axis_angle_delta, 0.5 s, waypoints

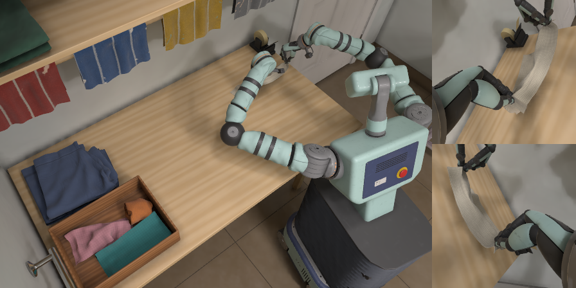R 655 54 938, 0 -1 -100, 77 64 0, 0, tips 12 34 105, 18 38 104, 5 44 105. L 615 228 937, -1 0 -100, -98 21 0, 0, tips 13 -31 105, 18 -40 105, 5 -42 105. Base. Camera -313 839 2052, 51 -24 -83, -40 -91 2

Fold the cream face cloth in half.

right position: -0.4 0.0 4.8; rotation: 0.10 -0.87 0.48 1.0; thumb: 0.5 3.4 -2.0; index: -0.3 -2.0 -1.2; middle: -0.1 -1.2 -0.7
left position: -0.5 0.0 4.6; rotation: -0.24 -0.97 -0.03 0.6; thumb: 0.4 -3.4 -1.9; index: -0.3 2.2 -1.3; middle: -0.1 1.1 -0.6
base: 0.0 0.0 0.0
